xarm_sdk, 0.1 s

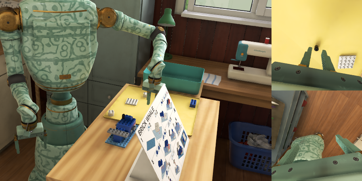R 358 -203 713, 0 0 -100, 0 -100 0, 110. L 350 415 859, 0 -1 -100, -76 -65 1, 29. Base. Camera 1562 -251 1579, -82 38 -43, 39 92 7
right.set_servo_cartesian([357.7, -203.3, 713.2, 180.0, 0.0, 0.0])
right.set_gripper_position(850)
left.set_servo_cartesian([349.7, 414.6, 858.7, 179.7, -0.4, -49.1])
left.set_gripper_position(227)
base.move(0.0, 0.0, 0.0)

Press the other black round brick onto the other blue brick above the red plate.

left.set_servo_cartesian([349.9, 415.4, 853.6, 179.8, -0.2, -47.8])
base.move(0.1, 0.2, 0.0)
